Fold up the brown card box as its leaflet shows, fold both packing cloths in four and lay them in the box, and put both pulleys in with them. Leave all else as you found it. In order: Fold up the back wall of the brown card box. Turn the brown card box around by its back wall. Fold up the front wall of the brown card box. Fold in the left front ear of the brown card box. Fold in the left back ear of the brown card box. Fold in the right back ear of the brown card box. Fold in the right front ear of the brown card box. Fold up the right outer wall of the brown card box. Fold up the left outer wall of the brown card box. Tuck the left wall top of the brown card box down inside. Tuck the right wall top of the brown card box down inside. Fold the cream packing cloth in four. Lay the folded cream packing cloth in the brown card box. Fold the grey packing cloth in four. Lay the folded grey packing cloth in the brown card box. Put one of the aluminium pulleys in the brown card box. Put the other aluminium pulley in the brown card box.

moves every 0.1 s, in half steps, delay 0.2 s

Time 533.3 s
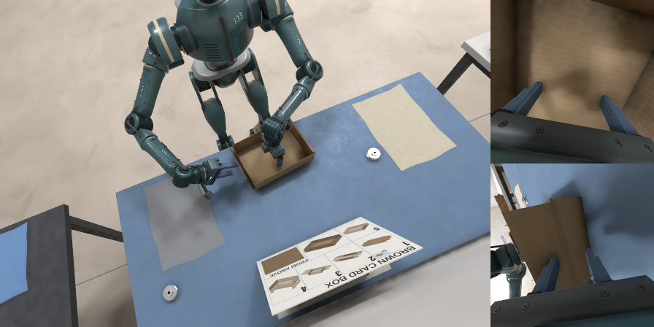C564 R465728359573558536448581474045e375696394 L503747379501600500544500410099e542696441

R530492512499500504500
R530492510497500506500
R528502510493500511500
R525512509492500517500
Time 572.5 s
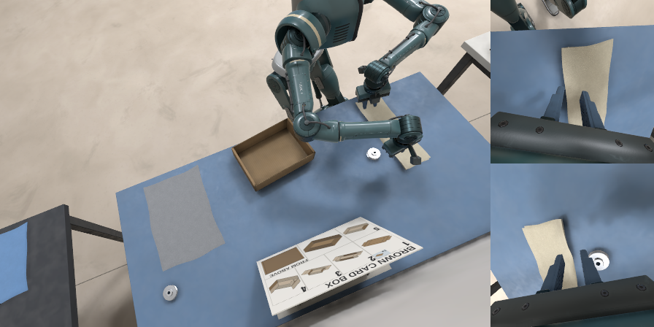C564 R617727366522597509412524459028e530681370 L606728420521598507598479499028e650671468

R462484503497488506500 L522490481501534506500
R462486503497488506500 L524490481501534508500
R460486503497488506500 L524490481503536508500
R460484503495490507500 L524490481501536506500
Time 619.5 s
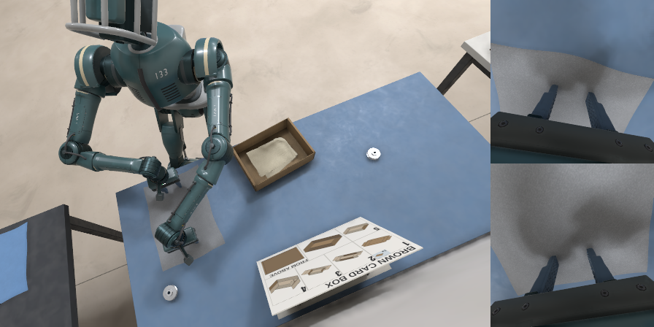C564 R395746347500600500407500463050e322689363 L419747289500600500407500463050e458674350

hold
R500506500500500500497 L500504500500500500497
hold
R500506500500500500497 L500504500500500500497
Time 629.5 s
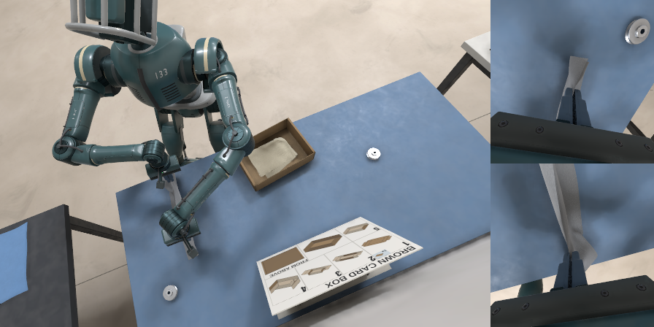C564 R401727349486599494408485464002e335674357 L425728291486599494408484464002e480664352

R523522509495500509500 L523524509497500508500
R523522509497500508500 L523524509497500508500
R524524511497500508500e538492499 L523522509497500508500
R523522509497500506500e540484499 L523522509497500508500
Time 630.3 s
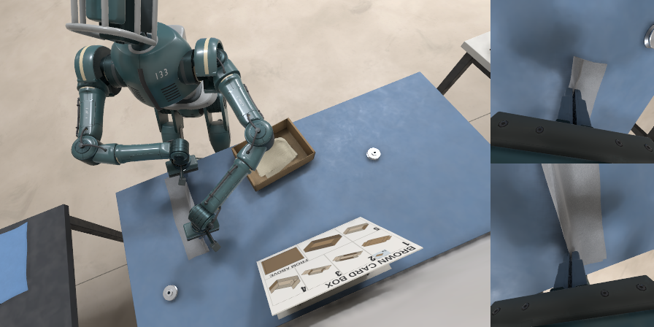C564 R411737353474596490411472465002e352673357 L434738295474596489411472465002e495671359

R522522511497500508500 L523524509497500508500
R521520509497500506500 L521520507497500506500
R519516507497500505500 L519516507497500506500
R515512506499500504500 L515510504
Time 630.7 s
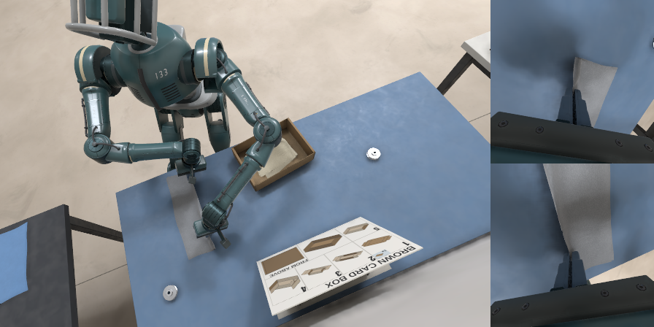C564 R416741355468594487413465466002e361676359 L439742297468594487413466465002e500674363

R511508505 L511508505498500502500
L506504501
Le502494500
R500500500 L500500500
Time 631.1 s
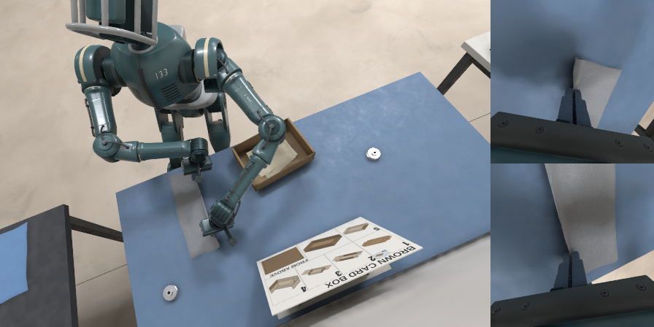C564 R419744356465593486414463466002e364677360 L442745298466593486414463466002e503675365

hold
hold
R502498502500500500526 L502498500500500500526
R504494501 L504494501
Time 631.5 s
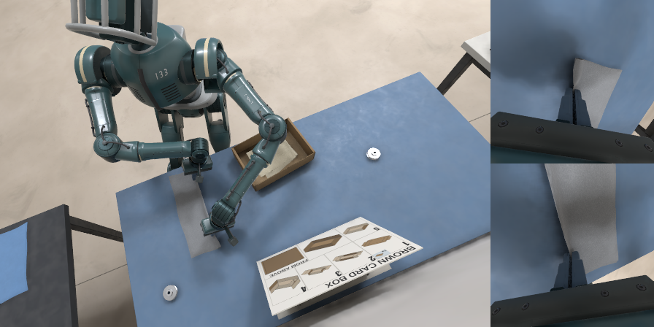C564 R419744356466593486414463466002e364677360 L442745298466593486414463466002e503674365

R511490505 L511490505
R519486507 L517486508
R523480509 L523480509
R519472509 L521474509
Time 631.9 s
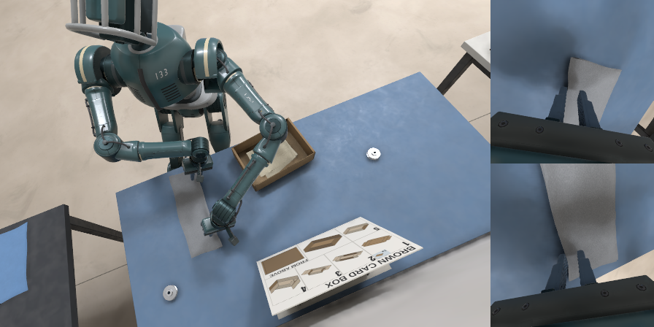C564 R420742357466593486414463466028e366676360 L444743299466593486414463466028e505674366

R509470507502500498500 L511474507504496499500
R496470503503502494500 L501478504506490497500
R486464500504502487500 L491478505509484493500
R478456503504502483500e447470481 L487472508511480490500
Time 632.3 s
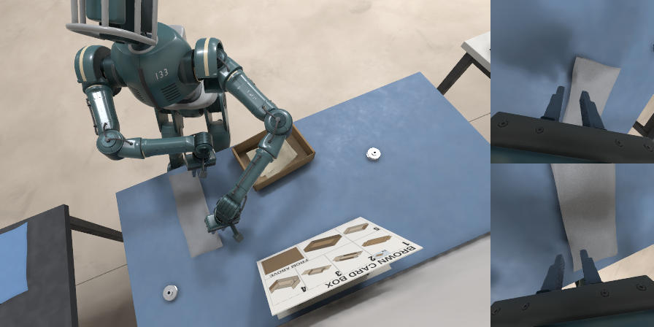C564 R424737358467593487413464466028e367674360 L447738300466593486414463464028e507671368

R466454501506506483500e437458480 L485464510513476490500
R453456496506508485500 L485464512515472488500
R442464492506508485500 L482472513513468490500
R432472489504508487500 L480482515509466495500
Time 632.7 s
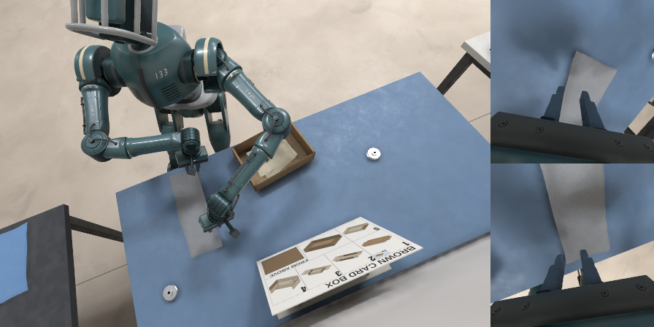C564 R418728358477597491409475468028e354667356 L445732302474596489419472448028e504666365

R430476487502510488500 L480488519508464497500
R430476487503510490500 L479492521508464497500
R428476488505510489500 L476492519508464497500e491484493
R428476488505510489500 L480492519508464497500
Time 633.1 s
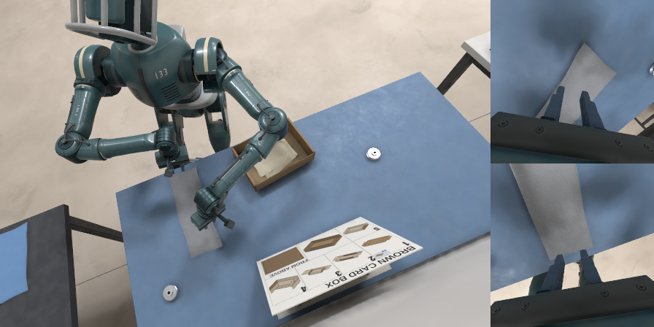C564 R402721356487599494404486474028e334665356 L440728306482598490436480425028e503664364

R427482486503510492500 L480490519507464495500
R427486482501508494500 L479492521507464495500
R427490480501508496500 L478490519506464497500
R425492480502508498500 L480490519506464497500
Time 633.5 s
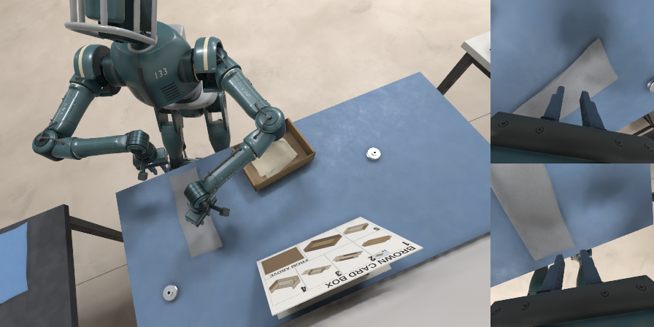C564 R389717353493600497402493480028e315664360 L436726309487599491454485412028e500661362

R425494480502506498500 L478490519508464497500
R424494478502506498500 L478492519508464497500
R424494478502506498500 L478492519506464497500e483486490
R426492478500508498500 L479490521505464495500
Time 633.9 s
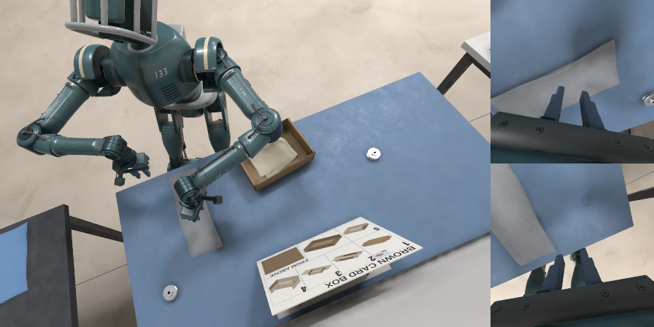C564 R373715349496600498401496485028e300664368 L432724313491599492479490403028e497660360

R424492478500508498500 L479490521507464495500
R424492478500508498500 L479490521508464497500
R424494478502506498500 L481490521508464497500
R429494479502506498500 L478490519506466497500
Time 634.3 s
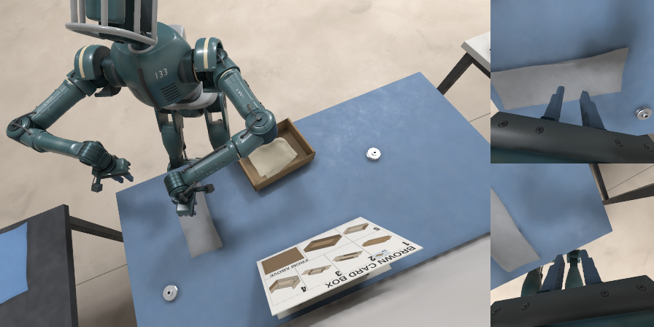C564 R357714344498600499401498490028e289664377 L427722318496600495505495400028e493658358

R433494481502506500500 L480492519506468497500
R441494484500506500500 L484494516506472497500
R454496486 L487494512506478497500
R468498490500504498500 L491496507504486499500
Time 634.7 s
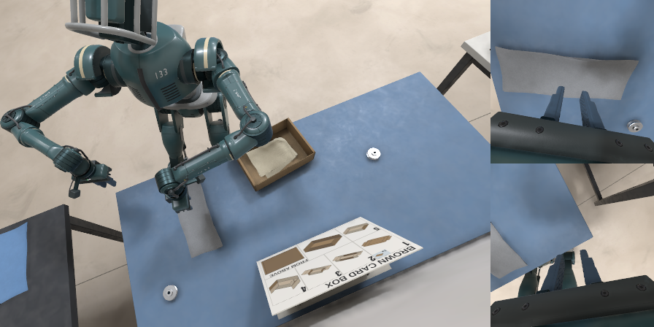C564 R343713340499600500400499494028e282663385 L423720322499600498529498404028e490657356

R483498494 L495498505502492500500
hold
R500500500
hold
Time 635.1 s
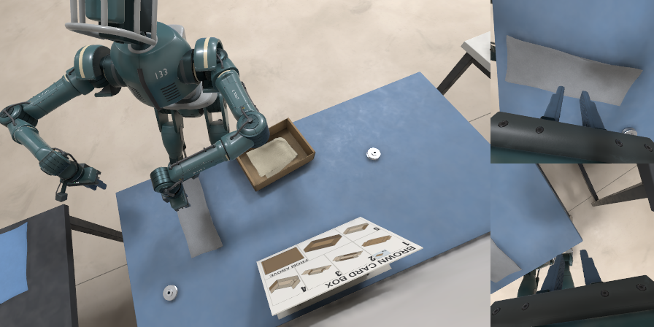C564 R337712338500600500400500497028e280663387 L421719323500600500538500407028e488657356

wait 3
R502500502
hold
R502500500
hold
hold
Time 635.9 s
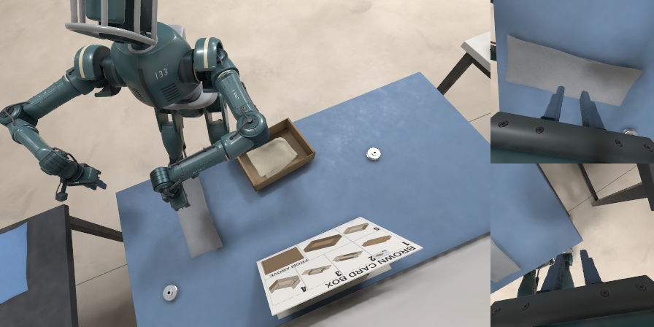C564 R337712338500600500400500497028e280663387 L421719323500600500538500407028e488657356

L500518500500500500526
L500538500
L500556500e498522498
L500560500498502500500e495522497
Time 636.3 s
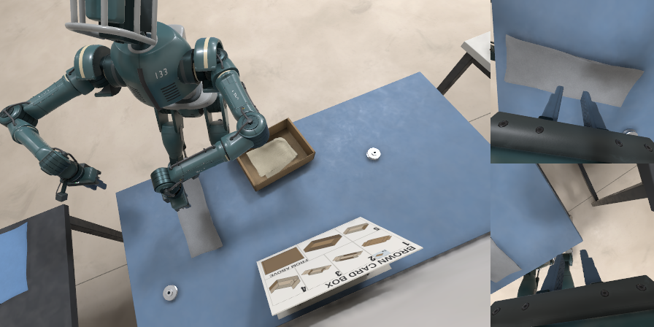C564 R337712338500600500400500497028e280663387 L421723323500600500538500407041e488658355

L500566500e496526499
L500564500
L500558500
L500548500
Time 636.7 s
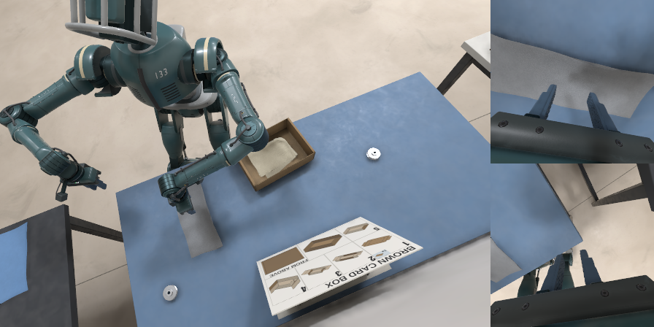C564 R337712338500600500400500497028e280663387 L421736323500600500537500407054e487664355

L500536500
L500528500
L498522500
L498518500
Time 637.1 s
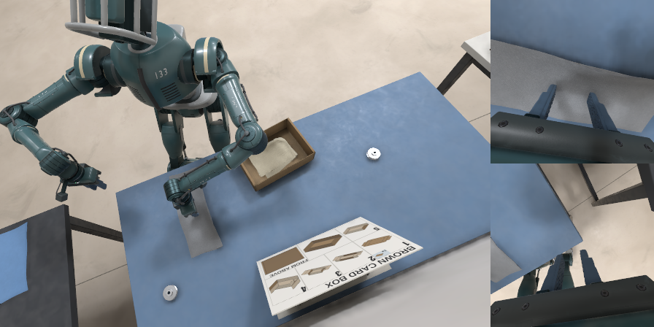C564 R337712338500600500400500497028e280663387 L421745323500600500537500407054e486668355

L500514498
L502510498
hold
hold
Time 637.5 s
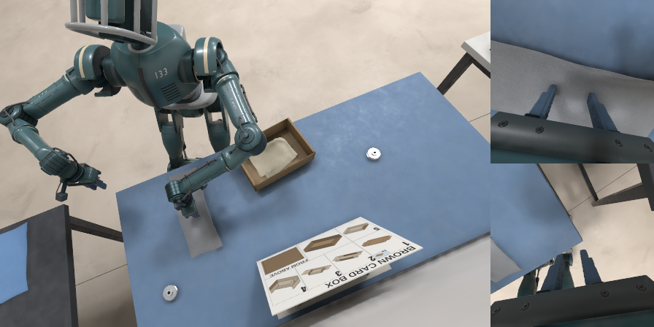C564 R337712338500600500400500497028e280663387 L421747323500600500537500407054e485670355

L502508500502500500497
L502508500500500500496
hold
L500508502500500500497
hold
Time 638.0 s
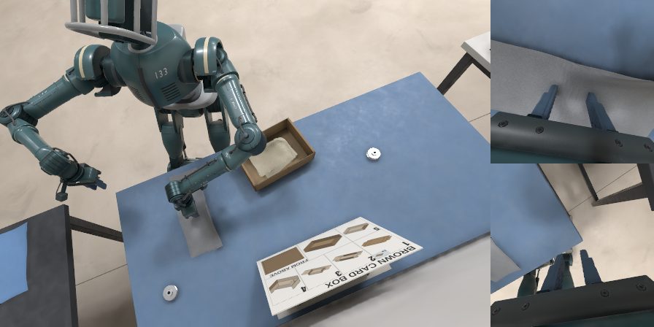C564 R337712338500600500400500497028e280663387 L421747323500600499536500407050e485670355

L502508500502500500497
hold
L502508502500500500497
hold
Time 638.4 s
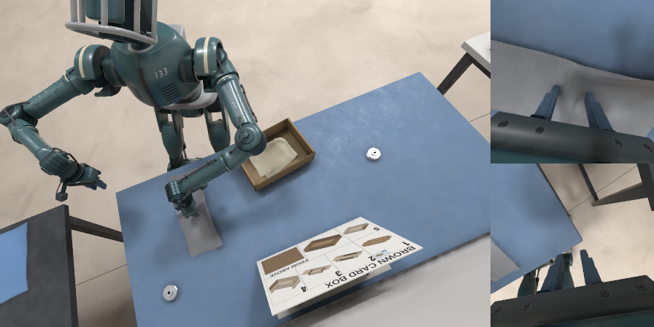C564 R337712338500600500400500497028e280663387 L421747323500600500536500407045e485670355

L502508502502500500497
hold
L502508502500500500497
hold
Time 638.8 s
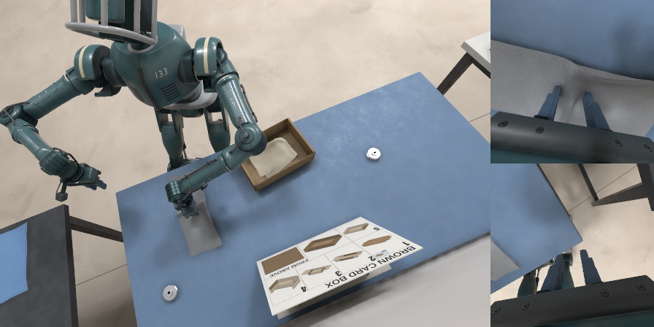C564 R337712338500600500400500497028e280663387 L421747323500600500536500407039e485670355

L502508502502500500497
hold
L502508502500500500497
hold
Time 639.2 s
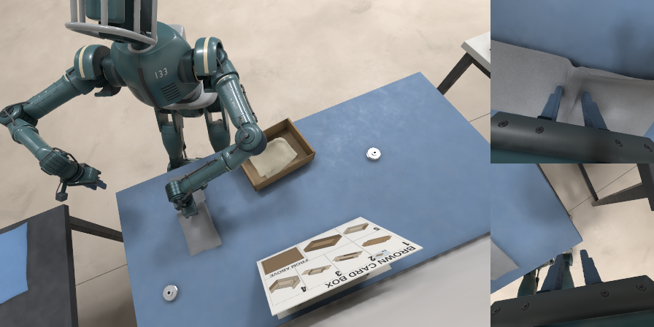C564 R337712338500600500400500497028e280663387 L421747323500600500536500407033e485670355

L502508502502500500497
hold
L502508502502500498497
hold
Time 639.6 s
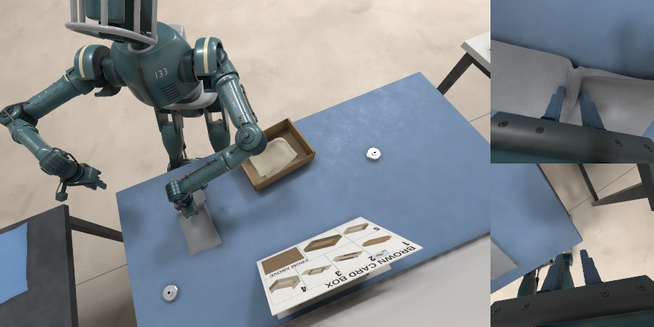C564 R337712338500600500400500497028e280663387 L421747323499600500536500407028e486670355

L502508502500500500497
hold
L502508502500500500497
hold
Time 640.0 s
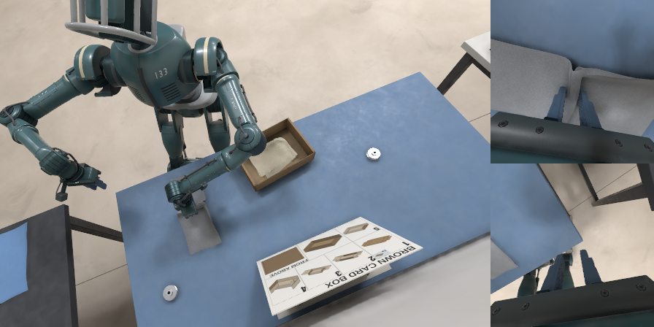C564 R337712338500600500400500497028e280663387 L421747323500600499536500407023e486670355

L502508502502500500497
hold
L502508502502500500497
hold
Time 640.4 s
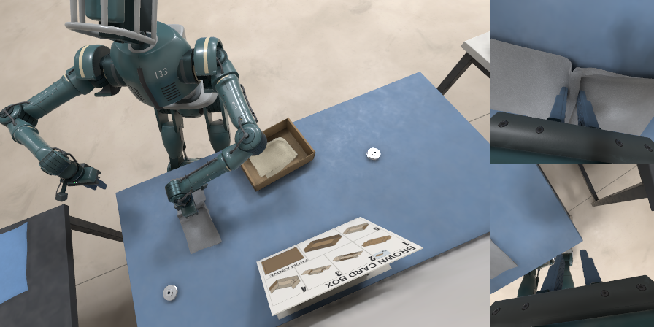C564 R337712338500600500400500497028e280663387 L421747323500600500536500407018e486670355

L502508502500500500497
hold
L502510502500500498497
hold
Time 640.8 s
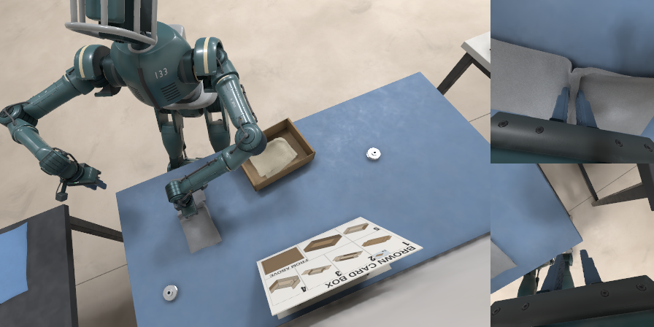C564 R337712338500600500400500497028e280663387 L421747323499600499536500407013e486670355

L502510502502500500500
hold
hold
hold
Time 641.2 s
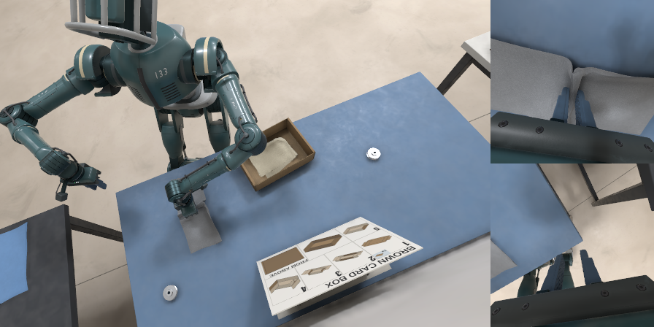C564 R337712338500600500400500497028e280663387 L421747323499600500536500407012e486670355

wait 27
L502510500500500500497
hold
L502510502502500498497
hold
hold
L502510502500500500500
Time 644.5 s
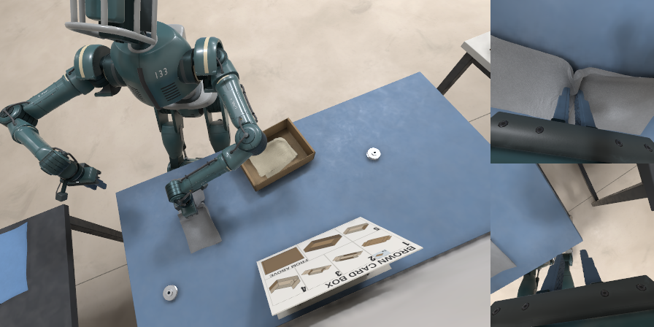C564 R337712338500600500400500497028e280663387 L421747323500600500536500407010e485670355

hold
hold
L502502502
L502494502
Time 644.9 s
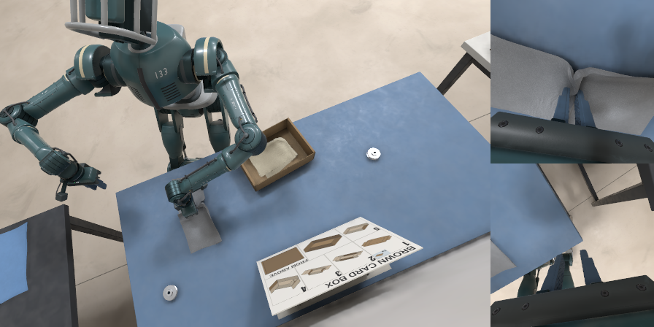C564 R337712338500600500400500497028e280663387 L421747323500600500536500407010e485670355

L502482500500500500497
L502472500e502478498
L500464500
L498460500
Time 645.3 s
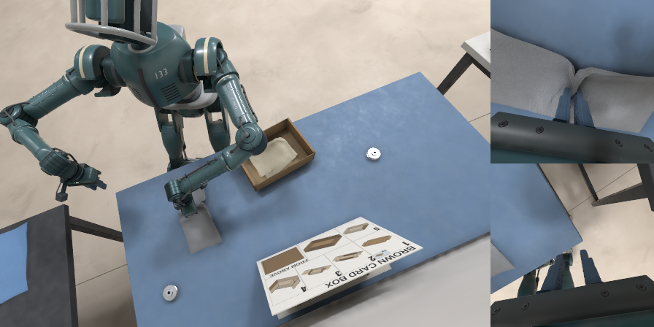C564 R337712338500600500400500497028e280663387 L421744323500600500536500407008e486668355

L500458500
L500460500
L500460502
L500458500
